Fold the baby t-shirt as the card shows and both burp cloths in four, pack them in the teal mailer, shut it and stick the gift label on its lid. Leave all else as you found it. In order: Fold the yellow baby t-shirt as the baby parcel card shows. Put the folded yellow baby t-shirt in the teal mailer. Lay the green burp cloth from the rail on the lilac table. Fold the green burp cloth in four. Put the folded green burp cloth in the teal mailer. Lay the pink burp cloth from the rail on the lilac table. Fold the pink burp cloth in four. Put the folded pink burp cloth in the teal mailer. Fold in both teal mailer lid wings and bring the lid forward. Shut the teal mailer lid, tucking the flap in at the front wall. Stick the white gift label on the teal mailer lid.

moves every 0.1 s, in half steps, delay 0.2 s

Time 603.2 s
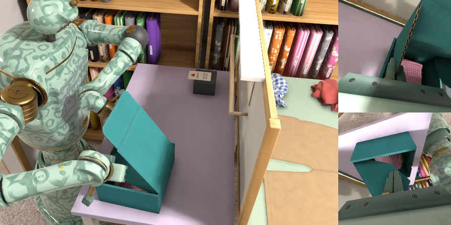C541 R460691394512582556402500520001e382650349 L474698442574565486488492401003e471634506

R497488489
R499488487
R499488487
R499490490
R499490490
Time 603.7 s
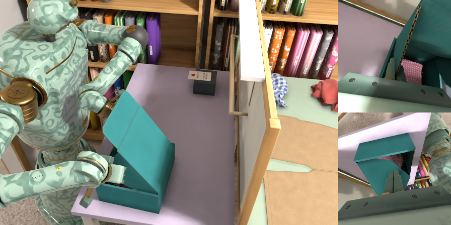C541 R459689391512582556402500520001e381650349 L474698442574565486488492401003e471634506

R497488489
R497488489
R499490490
R500492492
R499492493
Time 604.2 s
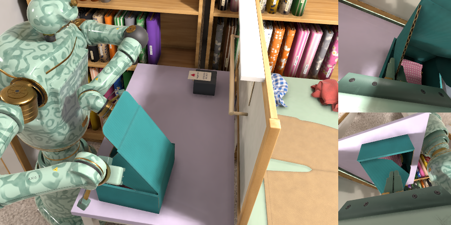C541 R459686388512582556402500520001e381649349 L474698442574565486488492401003e471634506

hold
hold
hold
R500490500
R501478499
R506460497
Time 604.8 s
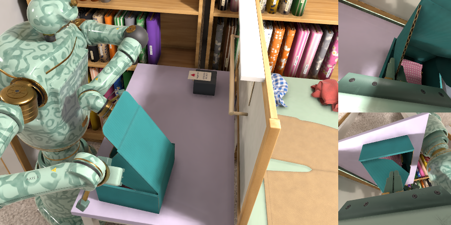C541 R459685387512582556402500520001e381649349 L474698442574565486488492401003e471634506

R507448496
R507438496
R508434497
R508434497
R507438499e528486500
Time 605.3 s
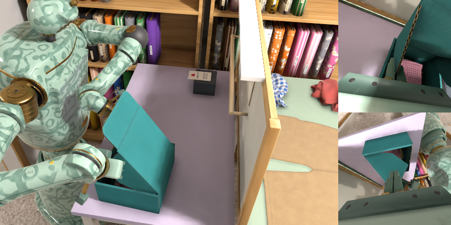C541 R460673386512582556402500520001e385648349 L474698442574565486488492401003e471634506

R507444501499502501500e527484501
R508448509496504501500e527482501
R510450516496504501500e533486504
R511450523494504500500
R511454528493504501500
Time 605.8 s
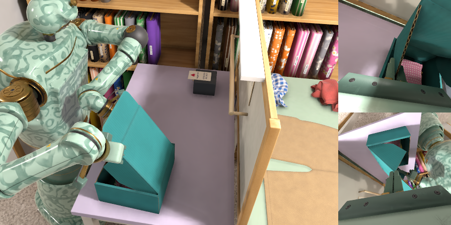C541 R463658386512583555402500522001e392645350 L474698442575565486488492401003e471634506

R511458531493506501500
R510468533494506503500
R508480534493504501500
R506490537493502501500
R504496541493500501500
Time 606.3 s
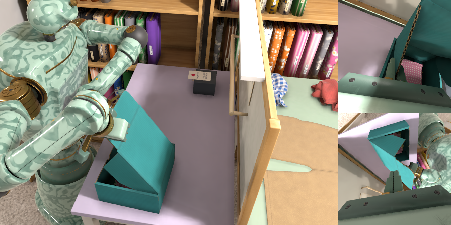C541 R466648394513586549403499526001e401641352 L474698442574565486488492401003e471634506

R504500547493500501500
R507502552493500501500
R506504557493500501500
R506504559492500503500
R506502562492500503500
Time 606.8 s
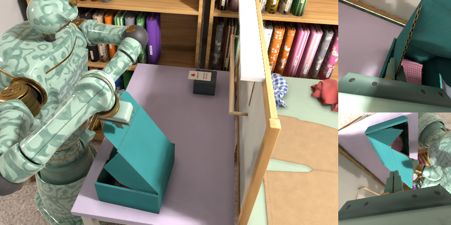C541 R467648406512589543404500527001e409640354 L474698442574565486488492401003e471634506

R506502562493500501500
R504504561493500501500
R503504559493500501500
R503502557493500501500
R503502551493500501500
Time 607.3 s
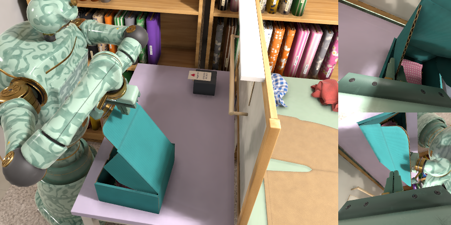C541 R469649421510593536404500527001e421637359 L474698442574565486488492401003e471634506

R503502542
R501502535496500501500
R501502524496500501500
R501500516496500501500
R500500508
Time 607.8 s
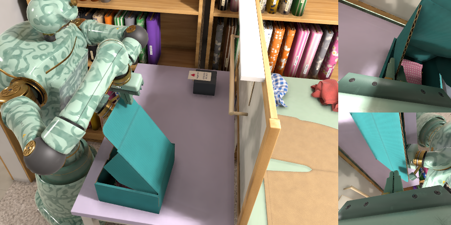C541 R470650433508595531404500527001e430635365 L474698442574565486488492401003e470634506

hold
hold
hold
R496500501e496494499
R493502501
R489506503
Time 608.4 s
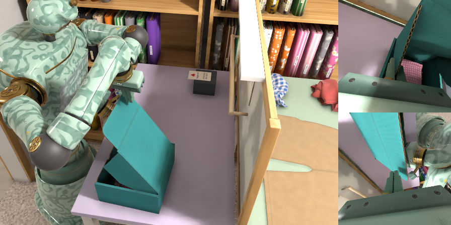C541 R470650434508595530404500527001e430634366 L474698442574565486488492401003e470634506

R489508503499498499500
R486508503
R486508503 L500498500499500499510
R489506503 L499498501500502500507
R492504503 L499500501501504501516
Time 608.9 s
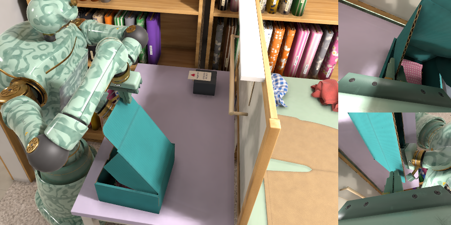C541 R467652435508595529403500526000e429635365 L474698442575565486488492401003e470634506

L497500503503504503500
L497498503503504503510
R499500501 L497498506504504504500
L497498506504504504510
L497500506504504504500
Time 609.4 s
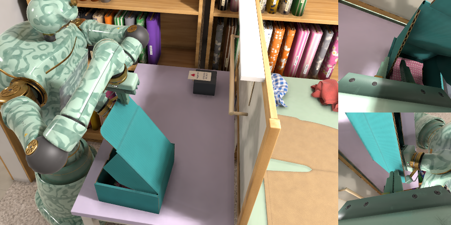C541 R466653435508595529403500526000e429636364 L473698443573567485485493401030e472634507

L497500506504504504500
L494502506504504504500
L490502507504504504500
L484504507501504504500
L482506507501504504500
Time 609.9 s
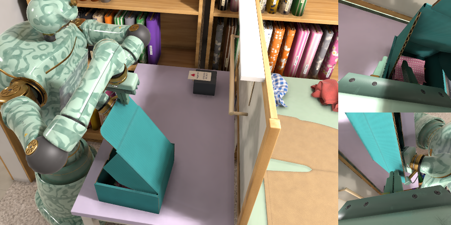C541 R466653435508595529403500526000e429636365 L473698444569570485482497402040e473634509

L479508507501504504500
L479508507504502504500
L480506508504502504500
L480506508503504503500
L484506510501504504500
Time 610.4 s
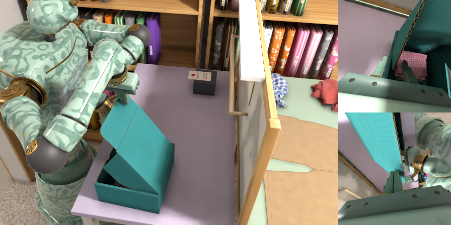C541 R466653435508595529403500526000e429636365 L468700446566573484479498402040e473634509

L490504510501504504500
L496502510503502506500
L500500511503500506500
L503498517500500506500
L504498521500500506500
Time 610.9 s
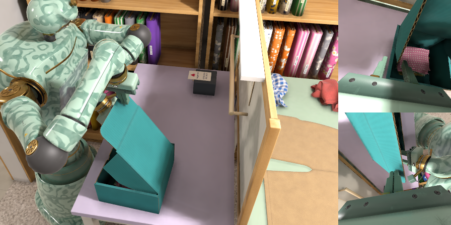C541 R466653435508595529403500526000e429636364 L465701449563576484476499403040e474634511

L504498524500500506500
L506498525501500504500
L506496528501502504500e513506530
L507496527503500506500
L506496525501500507500
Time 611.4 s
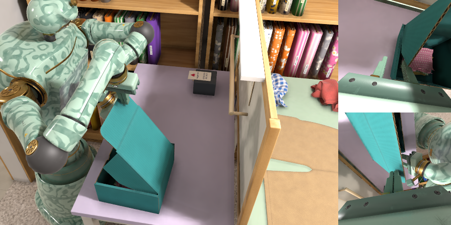C541 R466653435508595529403500526000e429636364 L467701454559579484476499403040e477634518

L507496524501500507500
L507496521500500511500
L507496518497500517503
L507492518496500518500
L507490518496500521500
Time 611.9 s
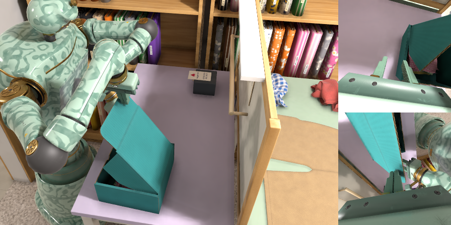C541 R466653435508595529403500526000e429636364 L468700460552584485476497403040e481636528

L508490517494500523500
L510490518496500524503
L511488517494500525500
L510486516494500525500
L508488514494500525500
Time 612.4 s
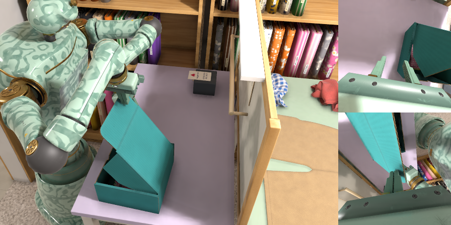C541 R466653435508595529403500526000e429636364 L471697465534592481477489403046e483641542

L508488511494500525504
L507490510496502527500
L507490507494500528505e500528531
L506492506490500527500
L506492506487498527504
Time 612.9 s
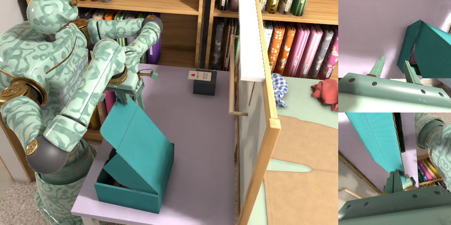C541 R466653435508595529403500526000e429636364 L473695468512596476480479404056e484646552

L507490504486498528500
L506490503484498530506
L508492503484498530500
L508492503484498530505
L507490501483498531500
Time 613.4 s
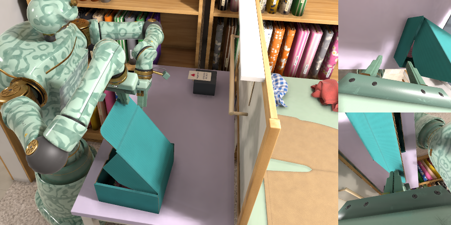C541 R466653435508595529403500526000e429636365 L475692469487593465489464407065e483654560

L504490501483498531505
L503492500484498530500
L501492499484498530505
L500492500484498530500
L499492499484496527500
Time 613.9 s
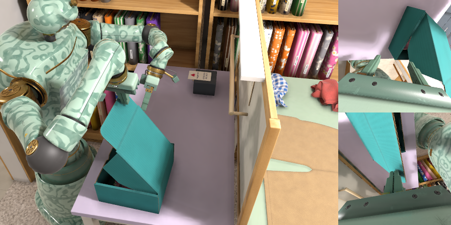C541 R466653435508595529403500526000e429636365 L477690469464580452503450414081e481662565

L497494497484492524500
L497494494484488518505
L499496493483486517500
L497494492483484517503
L497496492484484518500
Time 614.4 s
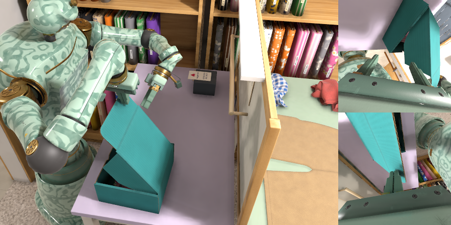C541 R466653435508595529403500526000e429636365 L477689468452563439521440422085e478670569

L499494490483484517500
L499496490483484517500
L500494489483484517505
L499496487484484518500
L499496487483486517503
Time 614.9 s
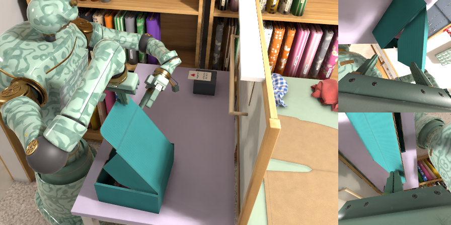C541 R466653435508595529403500526000e429636365 L476688466454545424541435436093e473678573

L500496489484486516500
L500494489484484516503
L499494490484486516500
L499494490484486516500
L500496489486486514500
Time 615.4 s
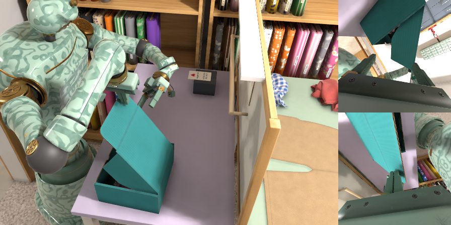C541 R466653435508595529403500526000e429636365 L476687462459527413559435452099e468686575

L500496489486486514505
L499496490486488514500
L500496492487490513503
L500496494489490511500
L501496496490490510503
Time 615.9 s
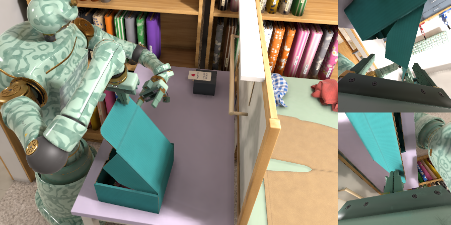C541 R466653435508595529403500526000e429636365 L476686460467511406572438468107e463694575

L500498497490490510500
L500498497491492508500
L500498500
L500498500499498501500
hold
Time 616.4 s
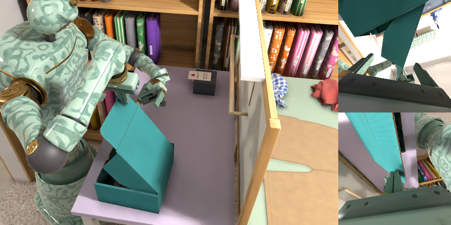C541 R466653435508595529403500526000e429636365 L477685459474501403579442479110e460698576

hold
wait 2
L499500499
hold
L499498499
hold
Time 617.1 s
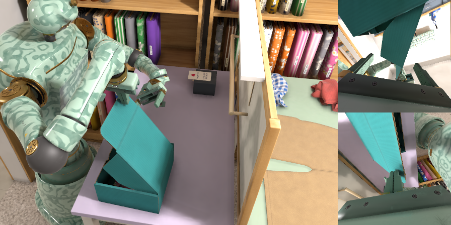C541 R466653435508595529403500526000e429636365 L477685458475500403579442479110e459698576

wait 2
R500500500 L500500500
R504500499 L504500499 B498500499
R510500499 L510500499 B495500499
R514498497 L514498497 B491500500
R517498497 L517496497 B489500501
R521498496 L521498496 B488500500
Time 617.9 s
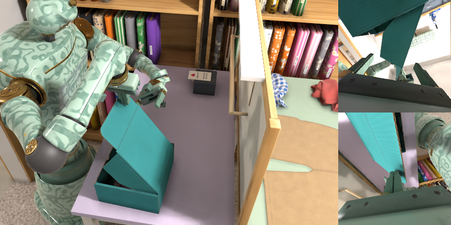C541 R466653435508595529403500526000e427636365 L477685458475500403579443479110e458698575

R524500496 L525498494 B486500500
R528500494 L528500494 B485500500
R528500494 L528498494 B484500500
R528498494 L530498496 B484500500
R528500494 L530498496 B485500500
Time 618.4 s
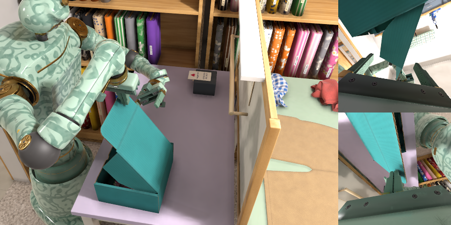C541 R466653435508595530403500526000e422635368 L477685458475500403579442479110e454698572

R525500494 L524498496 B486500500
R521500496 L523500494 B487500500
R518500496 L520500497 B489500501
R514498497 L516498499 B492500501
R510500499 L510498499 B494500500
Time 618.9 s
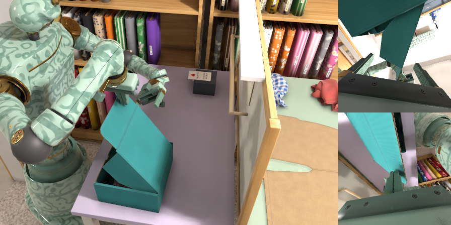C541 R466653435508595530403500526000e418634371 L476685458475500403579442479110e449696570

R506500500 L507500499
hold
hold
hold
L497498500
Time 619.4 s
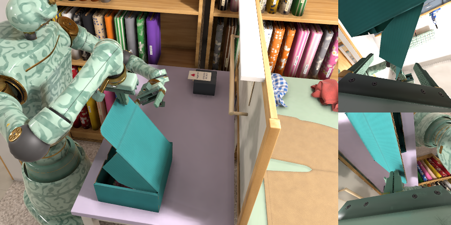C541 R466653435508595530403500526001e417634372 L477685458475500403579442479110e448696569

hold
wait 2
L497498497
L494498494500498500500
L490498490500496500500
L486498486500496500500
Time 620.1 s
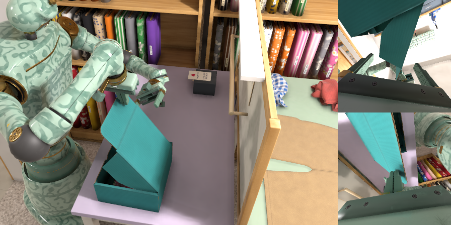C541 R466653435508595529403500526000e417634372 L476685458475500403579442479110e448696569

L486496483500496500500
L484496482500496500500
L487496482500496500500
L489498480
L492498480
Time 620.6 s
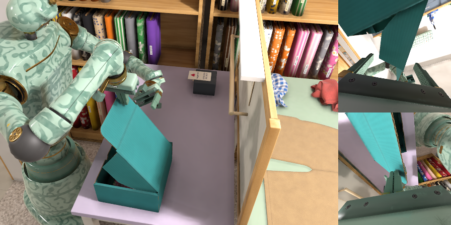C541 R466653435508595530403500526000e417634372 L473685454479500402580443482110e448697568

L494500480
L496500482
L494498480
L494498480
L494500480
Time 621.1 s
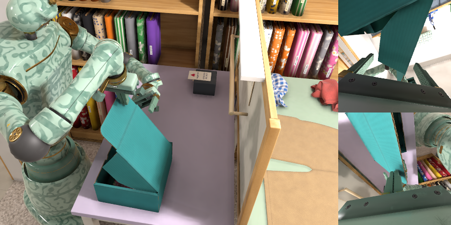C541 R466653435508595530403500526000e417634372 L472684448479500402580443483110e449697564

L494500480
L496498482
L497498483
L497498486
L496498490
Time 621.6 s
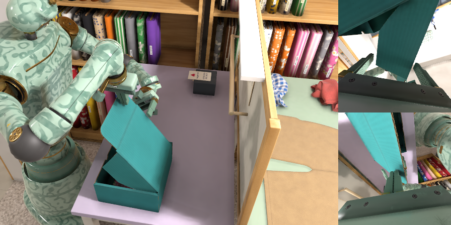C541 R466653435508595530403500526000e417634372 L471684443479500402580443483110e449697560

L497500494
hold
hold
hold
hold
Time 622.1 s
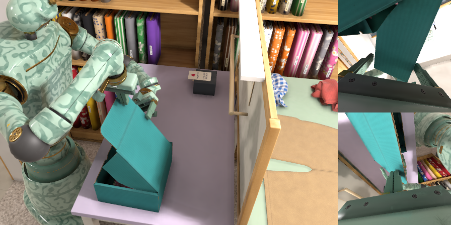C541 R466653435508595530403500526000e417634372 L470684441479500402580443483110e450697559

hold
L500498503
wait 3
L497500500500498500497
hold
L499500501500500500497
L500498500
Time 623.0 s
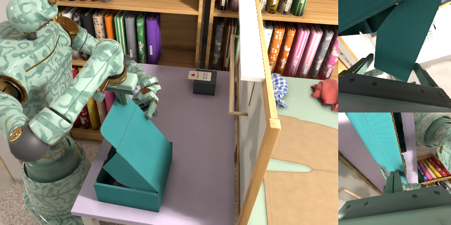C541 R466653435508595530403500526000e417634372 L470684442480500402580443483107e449697559

L499498499500500500497
hold
L499500501500500500497
hold
L499498501500500500497
